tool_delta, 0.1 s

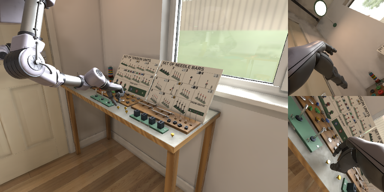R -152 385 910, 31 95 -3, 47 -13 87, 13, tips 15 27 125, 22 67 126, 5 43 77, -11 40 66, -27 37 59. L -735 95 1189, 52 37 77, -33 92 -22, 96, tips 15 12 123, 26 -105 124, 5 -106 125, -16 -106 122, -40 -102 103. Base. Camera 434, 0 35 94, 100 -1 0

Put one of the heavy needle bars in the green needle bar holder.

R500500500500500500555t501469500i503532499m500539546r500500500l500500500 L500500500500500500500t500500500i500500500m500500500 B500500500
